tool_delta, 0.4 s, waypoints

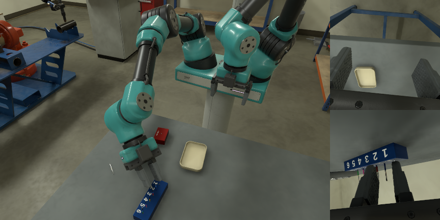R -37 530 368, 42 67 -61, 83 -1 56, 24. L 213 436 631, 0 100 0, 88 0 -48, 94. Camera 574, 0 62 78, 100 0 0

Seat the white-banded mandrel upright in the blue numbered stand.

R503500473500501521500 L500500500
